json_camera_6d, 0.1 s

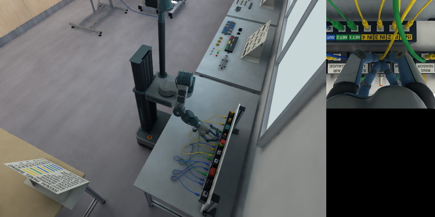R 376 206 1358, 80 58 14, 60 -77 -22, 6, tips 0 -17 155, 19 0 156, 0 8 152, -9 0 151. Base. Camera 1385, -1 -59 -81
{"arm": {"position": [0.376, 0.206, 1.358], "rotation": [0.021, -0.261, 0.965, 0.598, -0.771, -0.221], "gripper": 0.006, "thumb": [0.000, -0.017, 0.155], "index": [0.019, 0.000, 0.156], "middle": [0.000, 0.008, 0.152], "ring": [-0.009, 0.000, 0.151]}, "base": [0.000, 0.000, 0.000]}

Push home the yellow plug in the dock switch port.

{"arm": {"position": [0.389, 0.209, 1.355], "rotation": [0.025, -0.248, 0.968, 0.588, -0.779, -0.215], "gripper": 0.000, "thumb": [0.000, 0.009, 0.138], "index": [-0.023, 0.000, 0.124], "middle": [0.000, -0.020, 0.128], "ring": [0.020, 0.000, 0.128]}, "base": [0.000, 0.000, 0.000]}
